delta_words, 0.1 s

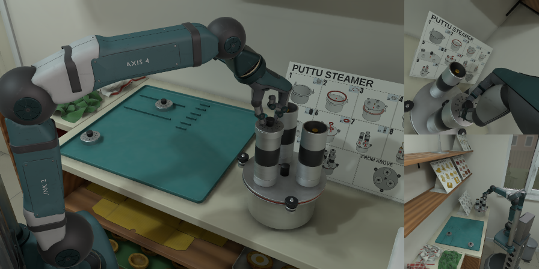R 139 491 794, 0 100 0, 94 0 33, 7, tips 16 32 124, 16 62 125, 7 45 62. Base. Camera 781, -1 56 83, 100 2 0

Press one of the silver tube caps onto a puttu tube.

R down 8 close 7t502512497i502488496m500500501 B500500500
